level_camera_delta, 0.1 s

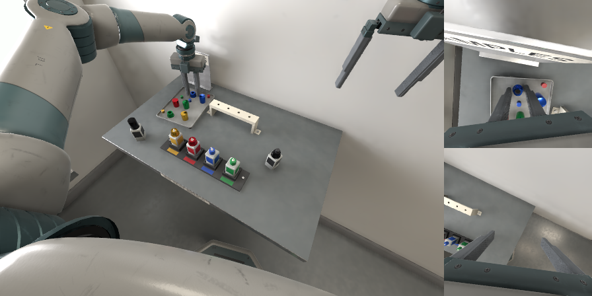R 364 267 379, 0 100 0, 97 0 -25, 128. L -133 514 677, 0 100 0, 98 0 -21, 36. Base. Camera 536, 0 81 58, 100 0 0

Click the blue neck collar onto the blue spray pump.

R500500500 L500500500500500500464 B500500500
